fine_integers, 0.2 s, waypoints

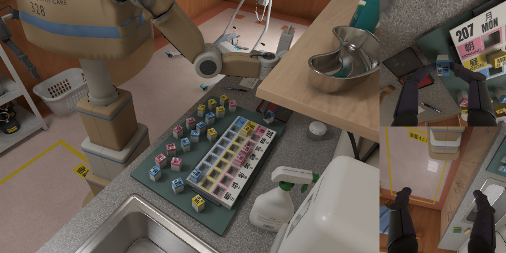R 283 -12 1274, 0 0 -100, 0 100 0, 126, tips 0 -74 146, 0 74 147. L -140 710 984, 0 0 -100, 79 -61 0, 21, tips 0 20 146, 0 -18 146. Base. Camera 671 660 1640, -67 -25 -70, -35 94 1
28320,-1165,127425,2,-31401,56,12610,0,-7438,14612,0,7363,14674,-14033,71047,98362,-28141,-13868,29,2110,0,1966,14557,0,-1804,14613,0,0,0

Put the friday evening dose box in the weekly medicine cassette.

28374,-1255,127412,4,-31408,44,12610,0,-7436,14613,0,7361,14675,-9845,67455,101618,-25707,-17989,62,622,0,1071,14256,0,-546,14177,-5,4,3
